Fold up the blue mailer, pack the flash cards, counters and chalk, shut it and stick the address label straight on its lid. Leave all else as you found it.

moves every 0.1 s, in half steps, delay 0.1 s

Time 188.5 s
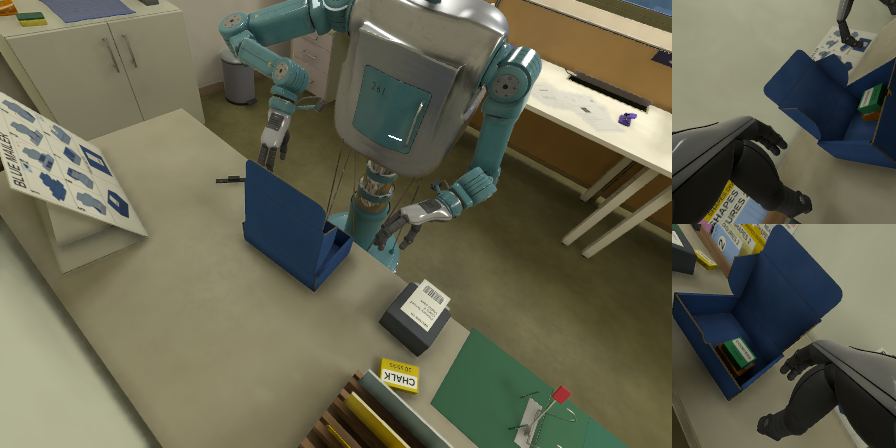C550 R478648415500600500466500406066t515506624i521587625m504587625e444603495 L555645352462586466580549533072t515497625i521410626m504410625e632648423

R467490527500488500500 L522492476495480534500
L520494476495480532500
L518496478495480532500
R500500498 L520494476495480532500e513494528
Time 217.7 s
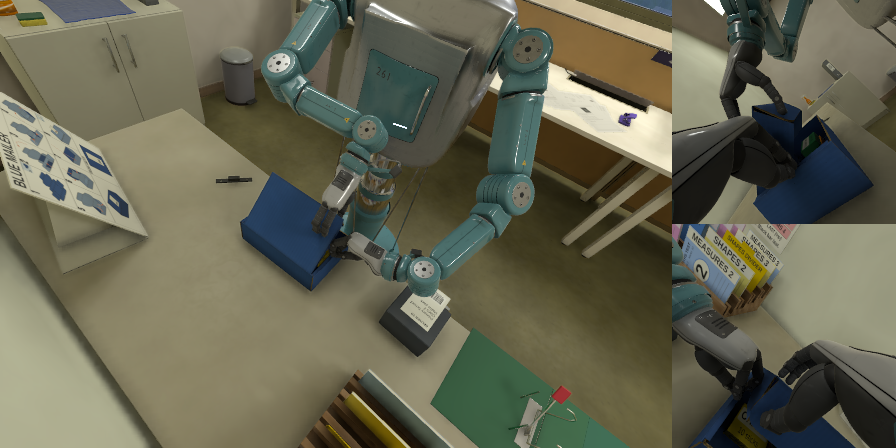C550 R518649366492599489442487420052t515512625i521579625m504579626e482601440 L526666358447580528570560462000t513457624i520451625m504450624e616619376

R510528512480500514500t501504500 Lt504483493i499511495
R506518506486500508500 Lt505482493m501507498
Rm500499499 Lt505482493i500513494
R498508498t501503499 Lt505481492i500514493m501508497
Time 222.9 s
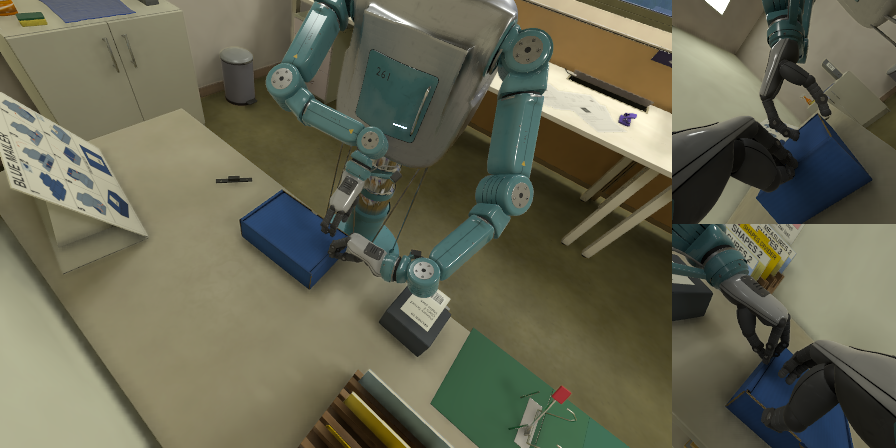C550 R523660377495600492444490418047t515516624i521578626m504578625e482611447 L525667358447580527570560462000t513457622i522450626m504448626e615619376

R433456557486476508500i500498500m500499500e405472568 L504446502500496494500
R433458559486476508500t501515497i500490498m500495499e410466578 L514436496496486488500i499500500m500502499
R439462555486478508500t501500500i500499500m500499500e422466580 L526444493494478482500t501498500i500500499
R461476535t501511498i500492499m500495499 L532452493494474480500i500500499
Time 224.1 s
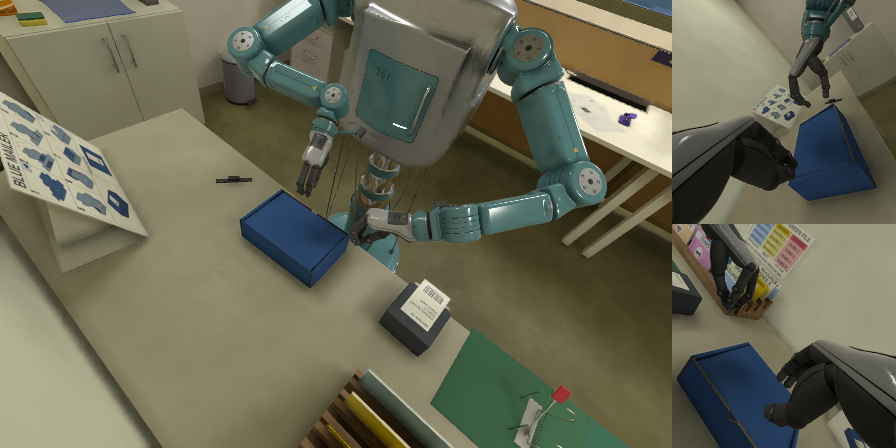C550 R504647393490597476464474410036t515521624i521572625m504572626e456602468 L536646355464593508591537481000t513457623i522450626m504450626e641602369

hold
hold
R502500502
hold
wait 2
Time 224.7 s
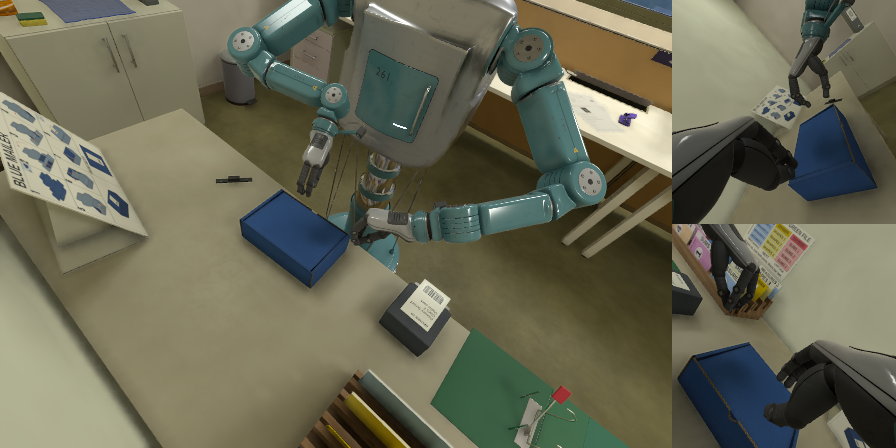C550 R504647393490597476464474410036t515521624i521572625m504572626e456602467 L536646355464593507591537481000t513457623i522450626m504450626e641602369

R476500516504498498500 L528502495504490504500t501500500i501500500m500500499e532490509
R453498535510496496500 L556504491510480510500t501507501i501493501m500493500e562484523
R437496551512494496500 L578504488512472514500t501515501i500485501m500491499
R433496555514494496500 L584506488512468516500t501516501i500484501m500486500
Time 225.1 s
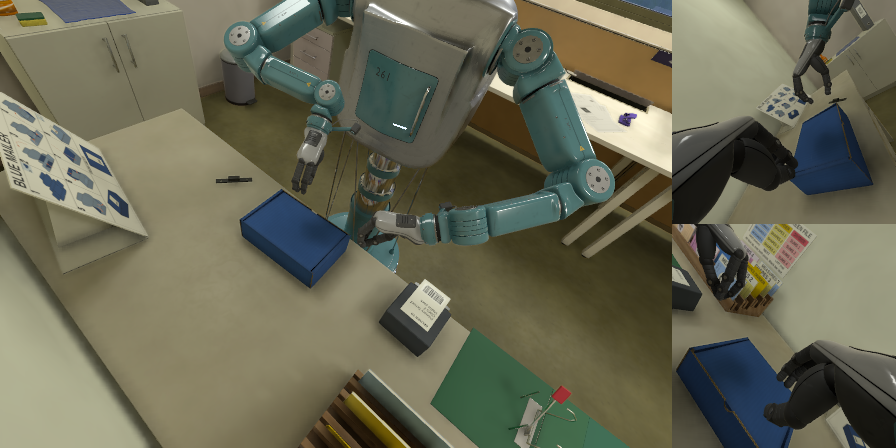C550 R500647397492597479465478409036t515521624i521572625m504572626e452599473 L541647354460591508591541489000t513458623i523449626m504448626e647601371

R427498557516494496500e460450583 L586506488514468516500i499487500m500488500
R427498557516494496500e466446583 L586506488514468514500i499494499
R429498557516496494500e474448585 L584506488514468514500
R431498555514496494500e484452582 L582508490514470516500t501500500i499500499
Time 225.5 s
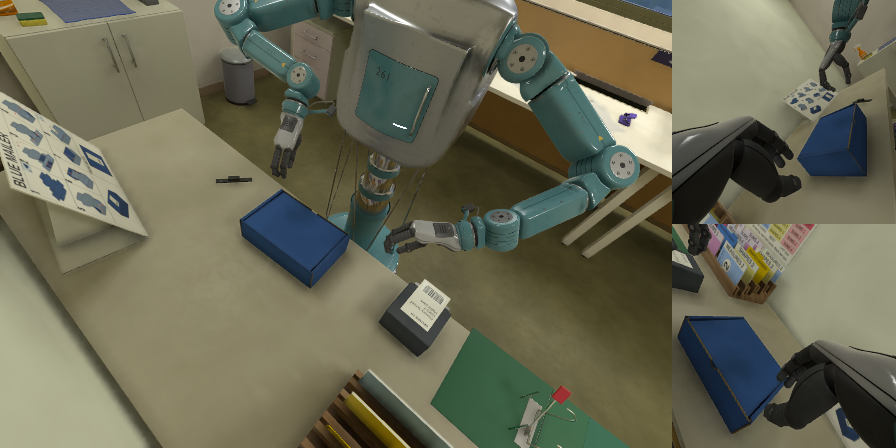C550 R485647409496599489469488406036t515521624i521572625m504572626e444589490 L559647352449586506585550514025t514473624i522433626m504434625e664597381

R435498549514494496500 L582508490514470516500
R445498543512496498500 L584508488514468514500e540530595
R465498527508498498500 L588508488512466514500e530542605
R486500510 L590510488514466516500e520544608
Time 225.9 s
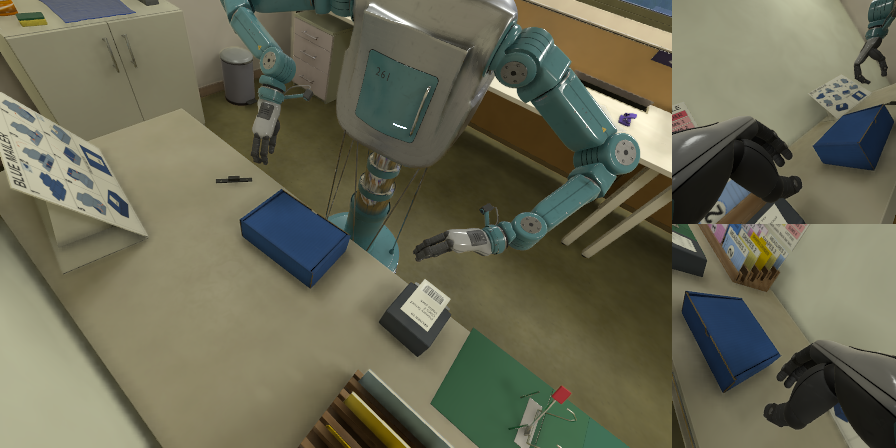C550 R472646421500600498472498404036t515521624i521572625m504572626e442580506 L575648349439579502574556537026t515474624i521433625m504433625e674599397

L584508490514468514500e508540600
L576506490512472512500e498536588
L550506495508482508500
L520504498
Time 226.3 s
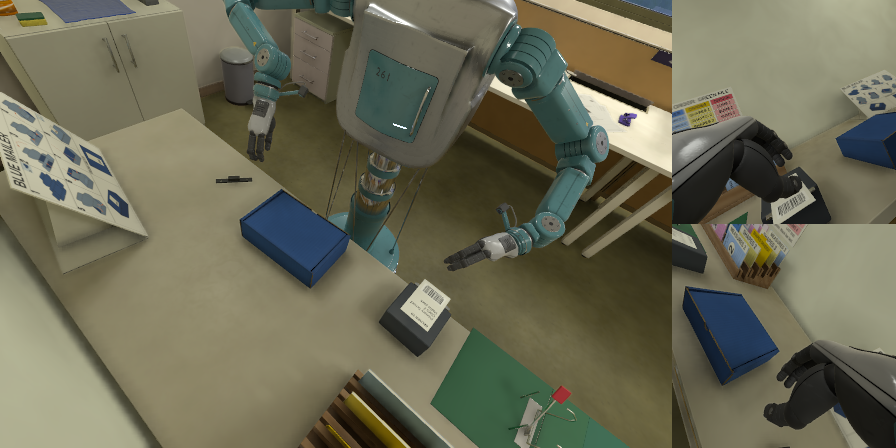C550 R470646422500600500472500404036t515521624i521572625m504572626e442579507 L593649347432573494557558558026t515474624i521433625m504433625e677607418

hold
hold
hold
hold
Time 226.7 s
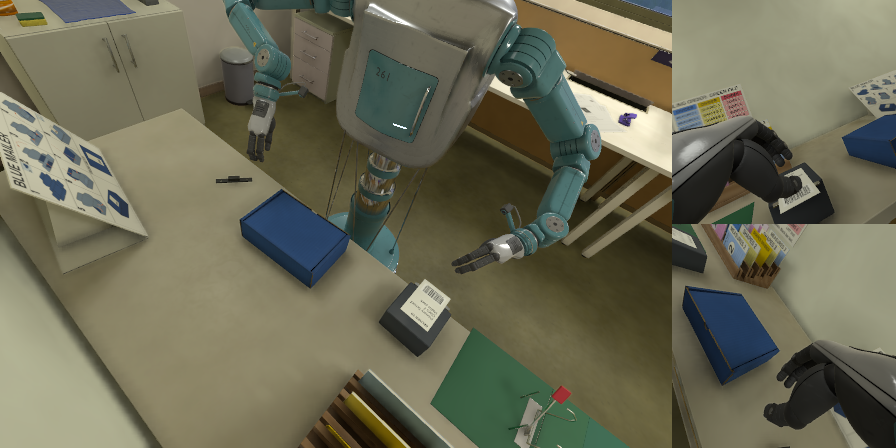C550 R470646422500600500472500404036t515521624i521572625m504572626e442579507 L595649346431572493554558561026t515474624i521433625m504433625e677608421

L502520502494502508500t500499500m500501500
L504540502486504518500t501494499i500504499m500502499
L504556504482506524500t500498500i500501500m500501500
L502560504480506524500t501494499i500504499m500502499e414582516
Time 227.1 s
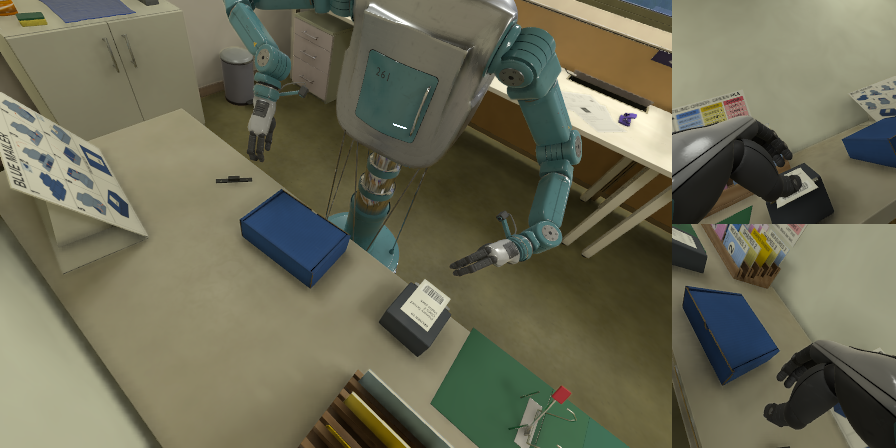C550 R470646422500600500472500404036t515521624i521572625m504572626e442580507 L596654346425565490550566556022t515471624i521435625m504434625e671615424

L500560502480506524500t500502500i500498500m500499500
L496556496482508524500t500496500i500502500m500502500
L486544484484506522500t499502501i500499501m500501501
L477530474486506518500t500499500m501500500e429530445
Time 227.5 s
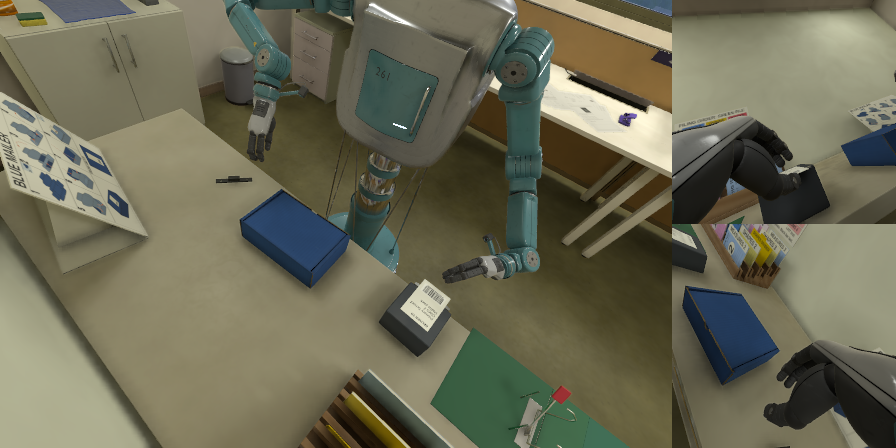C550 R470646422500600500472500404036t515521624i521572625m504572626e442579507 L595666346414548486539582543019t515469624i521435625m504435625e654630423

L473518471490504510500t500493498i500504499m500503499
L473510473496502504500t500499500i500501500m500501500
L477504474t500495499i500504499m500503500
L482502478t501492498i500506498m500503499
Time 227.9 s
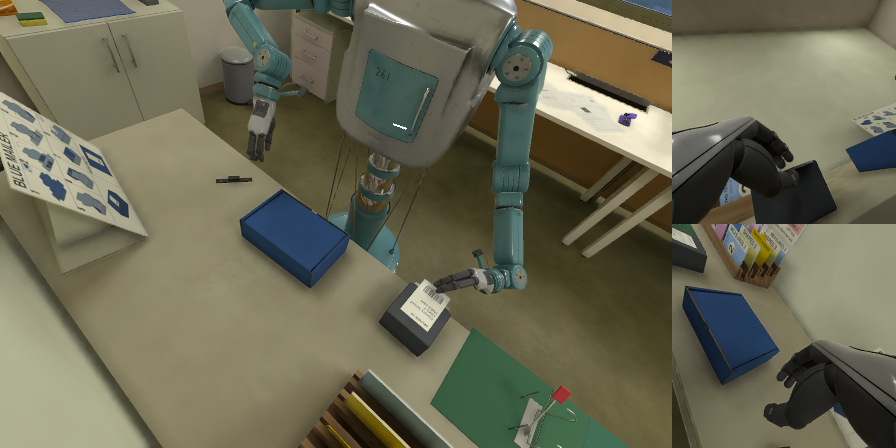C550 R470646422500600500472500404036t515521624i521572625m504572626e442580507 L589669340410541485533587537014t515466623i521437625m504437625e642634413

L490500486t500504501i500499500m500500501
Li500497501
Lt499508502m500498501
Lt500500501i500500501m500503500
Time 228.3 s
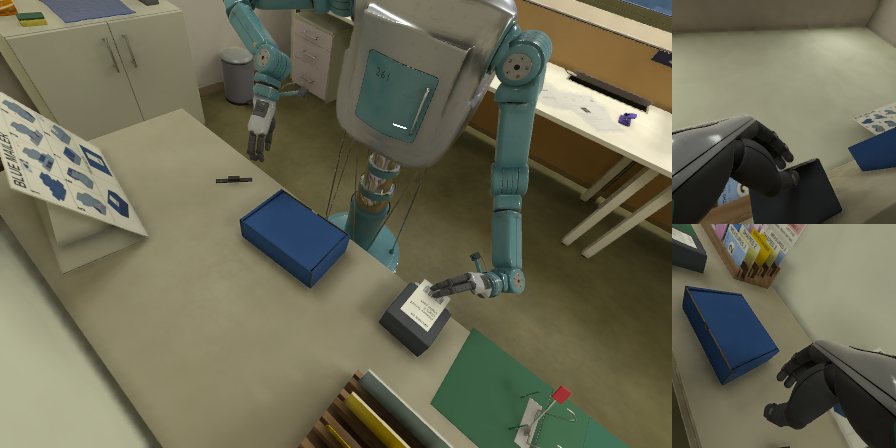C550 R470646422500600500472500404036t515521624i521572625m504572626e442580507 L587669338410541485534586537016t515468624i521437625m504437626e640634410

Lt500495500i500504500m500506499
Lm500506500
Lt500495500i500505500m500501500
Lt500496500i500504500
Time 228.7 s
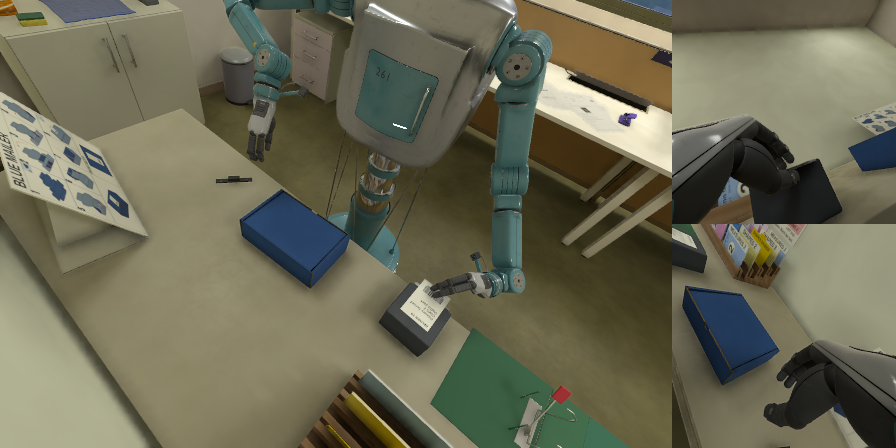C550 R470646422500600500472500404036t515521624i521572625m504572626e442580507 L587669338410541485533587537010t515465624i521440625m504440626e640634410

Lt500496500i500504500m500500499
Lt500496500i500505500
Lt500496500i500505500
Lt500496500i500505500
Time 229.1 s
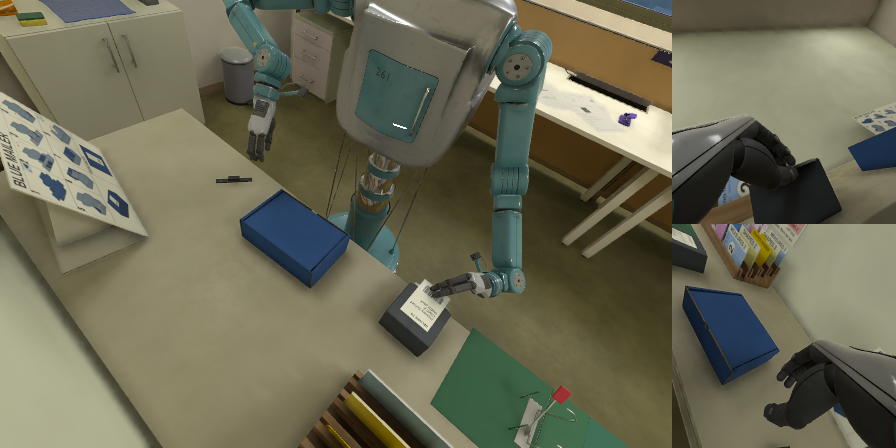C550 R470646422500600500472500404036t515521624i521572625m504572626e442580507 L587669338410541485534586537004t515461625i521445626m504439626e640634410

Lt500495498i500503498m500503499
Lt501490496i499506497m500505498
Lt502485493i499509495m500507497
Lt501487495
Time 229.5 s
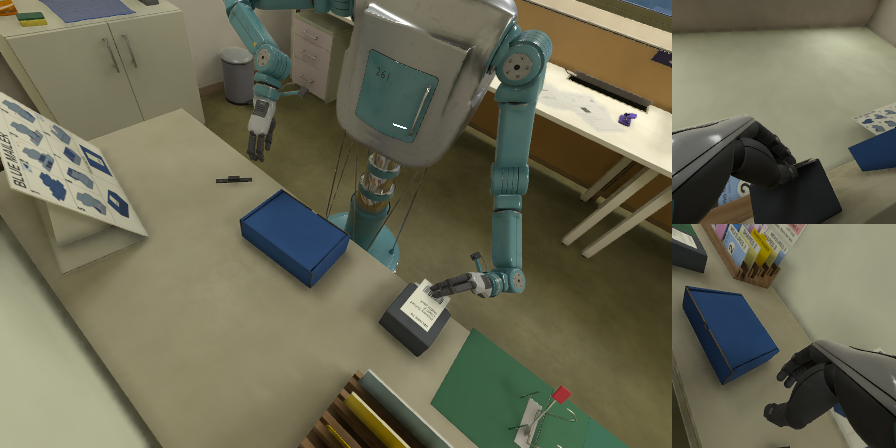C550 R470646422500600500472500404036t515521624i521572625m504572626e442580507 L587669338410541485533587537000t516458624i521446625m504440625e640634410

Li499511495
Li499511496
Lm501507498
hold
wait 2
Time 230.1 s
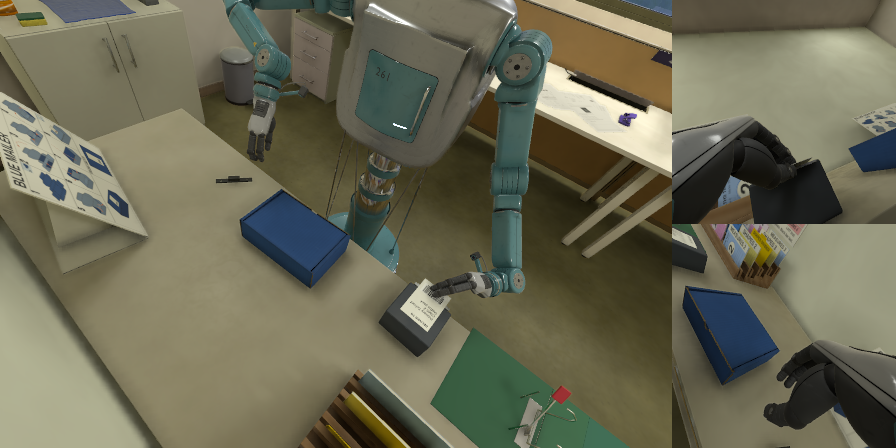C550 R470646422500600500472500404036t515521624i521572625m504572626e442580507 L587668338410541485533587537000t515457623i521447625m505441626e640634410

hold
L500494500
L500486500
L500478500
L502470500t502488495m500503498
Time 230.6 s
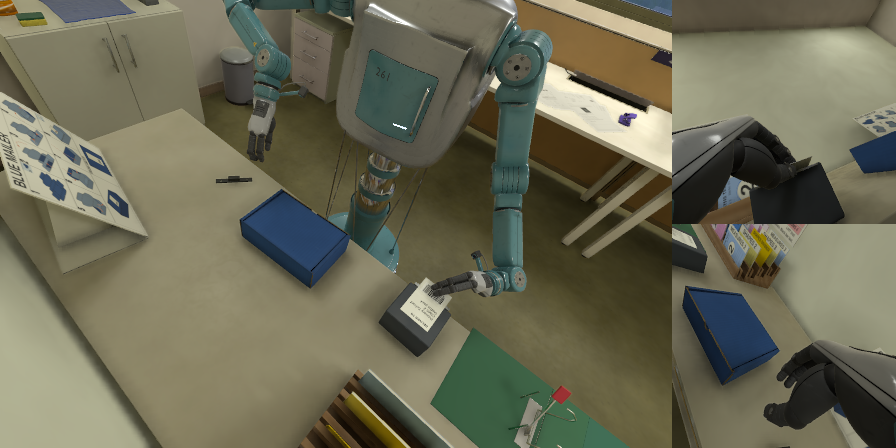C550 R470646422500600500472500404036t515521624i521572625m504572626e442580507 L587667337410541485534586537000t515457623i521447625m505443625e641634411

L504452504
L506436506t501491497i499508497m500501499
L506428508t501494498i499507497
L506424506e541484525
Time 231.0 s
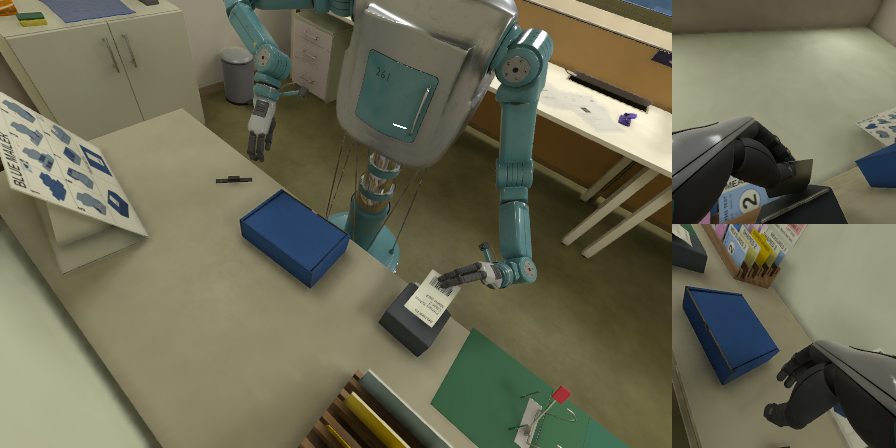C550 R470646422500600500472500404036t515521624i521572625m504572626e442580507 L588656338410542485534586538000t515456623i521447625m505443625e646633416

L506426506e538482519
L506434506e530484515
L504460504e516490510
hold
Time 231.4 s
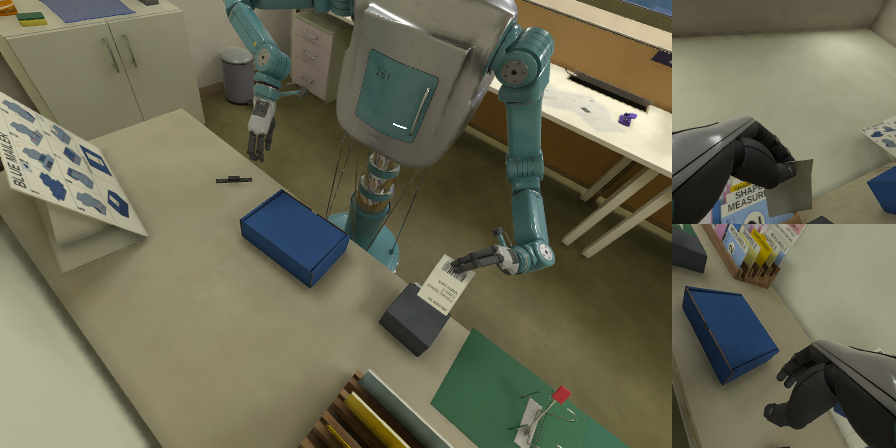C550 R470646422500600500472500404036t515521624i521572625m504572626e442579507 L589641340410542485534586537000t515457623i521447625m505443625e654630420

hold
hold
hold
hold
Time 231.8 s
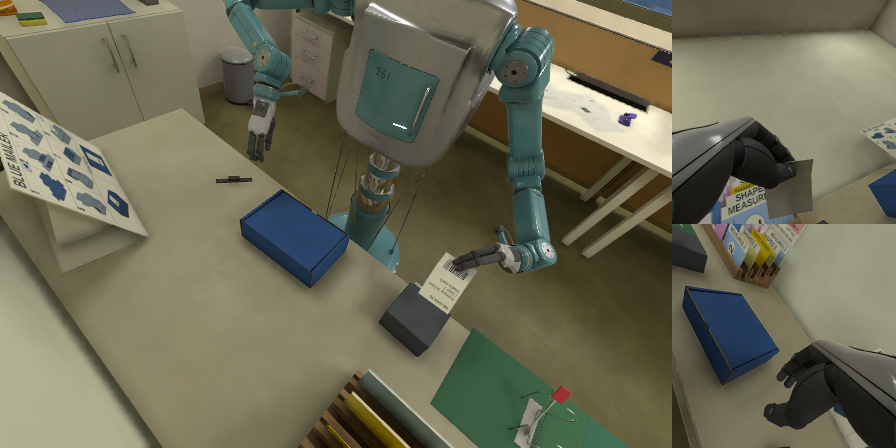C550 R470646422500600500472500404036t515521624i521572625m504572626e442579507 L589641340410541485534586538000t515457623i521447625m505443625e654629421

hold
hold
L502500500 B500496500
B500485500
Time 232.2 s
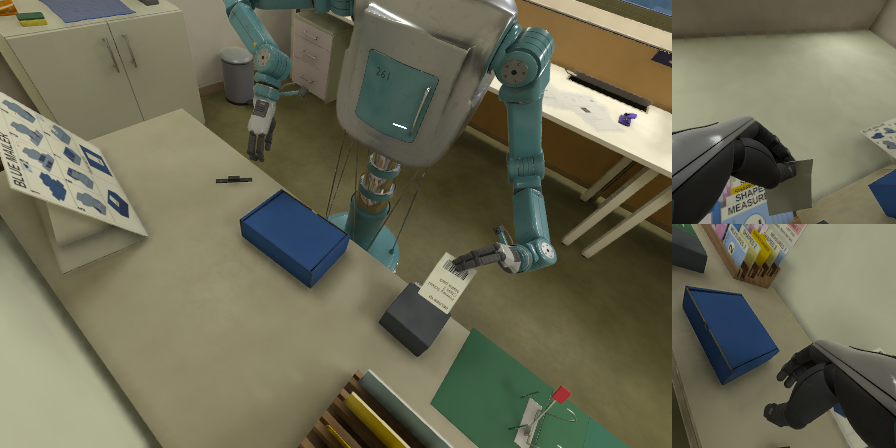C550 R470646422500600500472500404036t515521624i521572625m504572626e442579507 L589641340410541485534586537000t515457623i521447625m505443625e654629421

B500469500
B500455500
B500447500
B500446499
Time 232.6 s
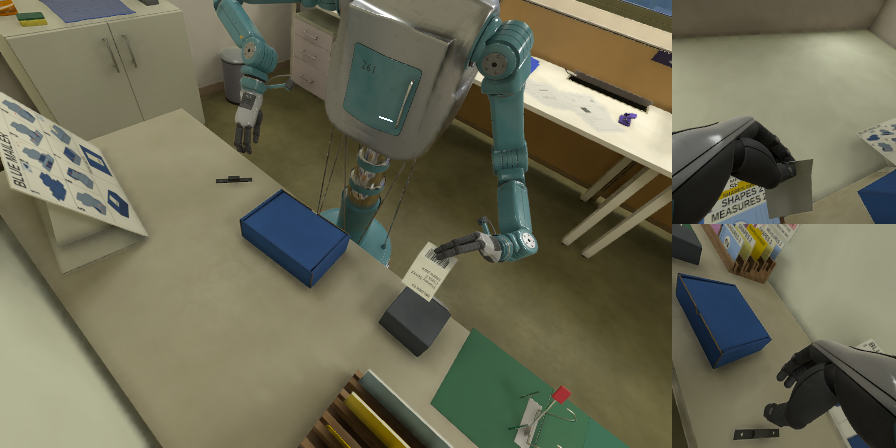C550 R458646430500600500472500404036t515521624i521572625m504572626e432579514 L577641348410541485534586537000t515457623i521447625m505443625e645629427

B500451499
L502502498 B500461500
L502502498 B500476500
hold
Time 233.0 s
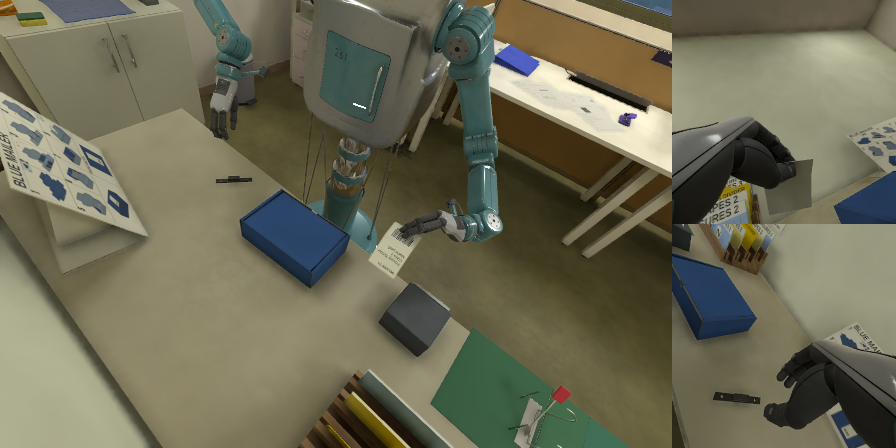C550 R441646442500600500472500404036t515521624i521572625m504572626e414579526 L560641359410541485534586537000t515457623i521447625m505443625e627629439

hold
R519500472496490500500t500501500i500499500m500498500 L474504509502498502500 B500500500
R529502449492480500500t500505500i500495500m500494500 L439504525502496504500t502494498i500508497m499501500
R535504435488472498500 L411504538502496504500
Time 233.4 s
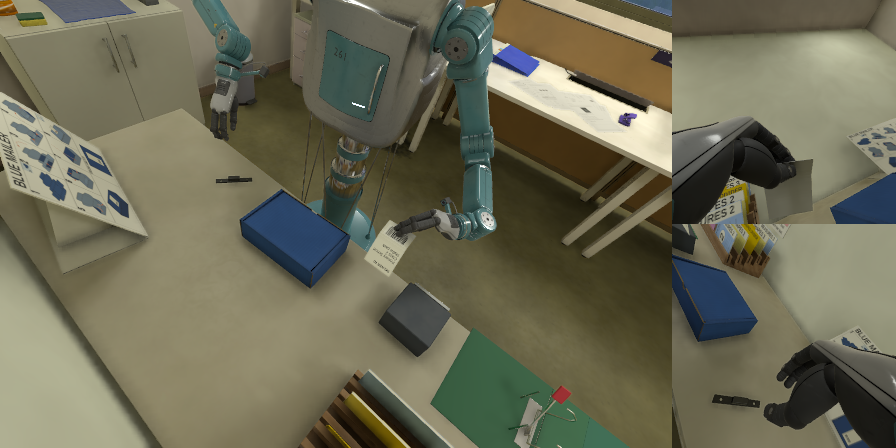C550 R444646438500600498477498403035t515522624i521571625m504571626e413580526 L556641361410541485532586538000t515457623i521447625m505443625e624630441

R542502425488468498500t500505500i500495500m500494500 L407506538502496504500e463520531
R550500419486466498500t500504500i500495500m500494500 L409508536504496506500e461520529
R546500419486468498500t500504500i500495500m500494500 L407508538504496506500t502492497i499509496e455520529
R544502421486468498500t500504500i500495500m500494500 L403506540504496504500t502493498i499508497e449520529
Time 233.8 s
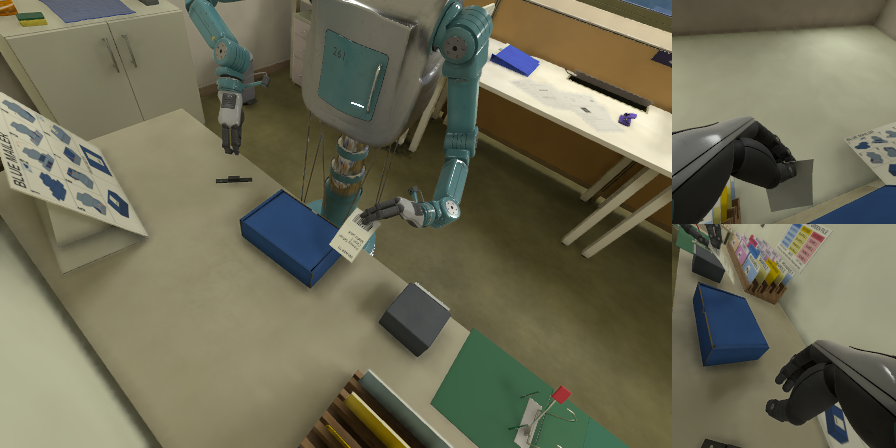C550 R452647422503599489499489401022t515527624i521565625m504564626e413583514 L537643369409538483528587541000t516457623i522447625m504442625e616635448

R544502421486468498500t500504500i500495500m500494500 L403506540504494504500e447518529
R546502421486468498500t500504500i500495500m500494500 L407506538504494506500
R546502421486468498500t500504500i500495500m500494499 L407506538502496506500
R546502421486468498500t500504500i500494500m500494499e524482419 L413506536502496504500
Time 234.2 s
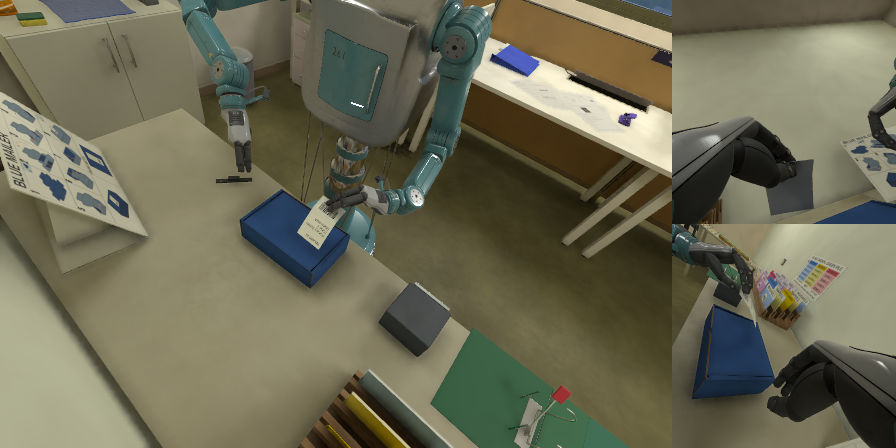C550 R462647405508598481522480405011t515532624i521559626m504556626e415585499 L516644377408535480523586545000t516457624i522447625m504442625e604639454

R544504423486468498500t500505500i500494500m500495500 L425506532502496504500
R541502427488470500500t500505500i500494500 L456504519502498502500
R535502439490474500500t500505500m500498500 L484502506
R519498464492486500500t500505500
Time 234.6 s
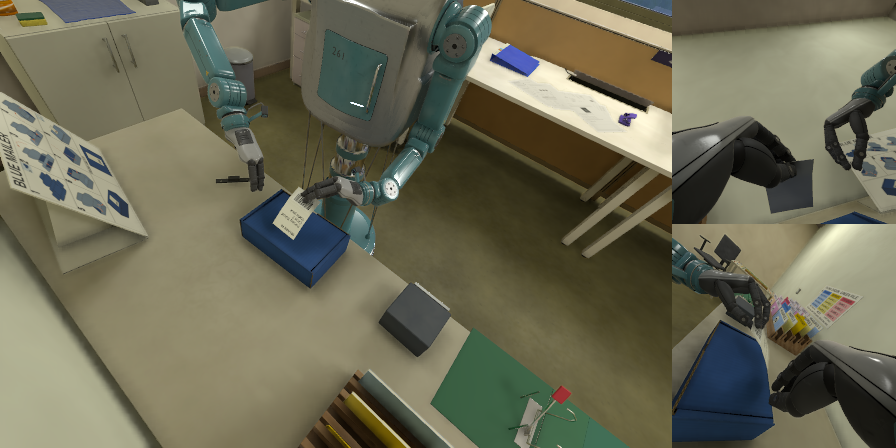C550 R471648389513596475543471414000t516537624i521553626m504551626e422579481 L503645382408533479521586546000t516457624i522447625m504442625e592640459

R506498486t499505500
Rt500505498i500496498m500498499
Rt501516494i499488495m501495497
Rt502517493i499487495m501494497
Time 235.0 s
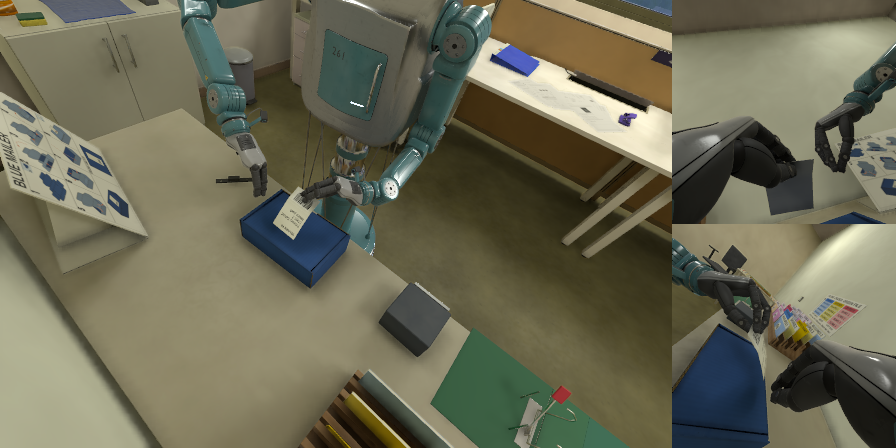C550 R473647386514595473546469417000t515541624i521551626m504550625e425575474 L503645382408533479521586546000t516457624i522447625m504442625e593640459

Rt501510496i499492497m500497499 Le508500496
Rt501501499i499498499m499500500 Le518500490
Rt500500499 Le522500486
R506502494 L500508500502498502500e510500492
